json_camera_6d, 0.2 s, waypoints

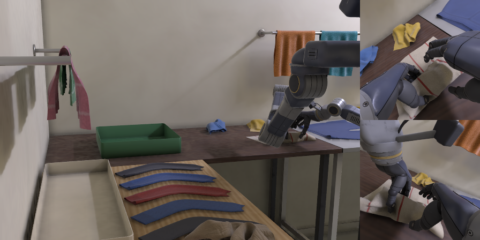R 560 51 1931, -43 82 38, -25 -51 82, 78, tips 15 0 124, 21 93 126, 4 93 125, -13 94 122, -28 93 108. L 495 79 1924, 20 98 -1, 17 -4 -98, 53, tips 15 -13 125, 21 -84 126, 4 -80 125, -12 -77 122, -28 -78 109. Base. Camera 468, 0 -98 -19
{"right": {"position": [0.560, 0.051, 1.931], "rotation": [-0.866, -0.260, -0.428, -0.253, -0.511, 0.822], "gripper": 0.078, "thumb": [0.015, 0.000, 0.124], "index": [0.021, 0.093, 0.126], "middle": [0.004, 0.093, 0.125], "ring": [-0.013, 0.094, 0.122], "little": [-0.028, 0.093, 0.108]}, "left": {"position": [0.495, 0.079, 1.924], "rotation": [0.965, -0.197, 0.175, 0.170, -0.042, -0.985], "gripper": 0.053, "thumb": [0.015, -0.013, 0.125], "index": [0.021, -0.084, 0.126], "middle": [0.004, -0.080, 0.125], "ring": [-0.012, -0.077, 0.122], "little": [-0.028, -0.078, 0.109]}, "base": [0.000, 0.000, 0.000]}

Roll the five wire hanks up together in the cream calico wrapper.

{"right": {"position": [0.562, 0.036, 1.931], "rotation": [-0.869, -0.249, -0.427, -0.269, -0.487, 0.831], "gripper": 0.079, "thumb": [0.015, 0.000, 0.124], "index": [0.021, 0.093, 0.126], "middle": [0.004, 0.093, 0.125], "ring": [-0.013, 0.094, 0.122], "little": [-0.028, 0.095, 0.107]}, "left": {"position": [0.495, 0.079, 1.924], "rotation": [0.965, -0.197, 0.175, 0.169, -0.043, -0.985], "gripper": 0.051, "thumb": [0.015, -0.015, 0.125], "index": [0.021, -0.082, 0.126], "middle": [0.004, -0.079, 0.125], "ring": [-0.012, -0.076, 0.122], "little": [-0.028, -0.079, 0.109]}, "base": [0.000, 0.000, 0.000]}
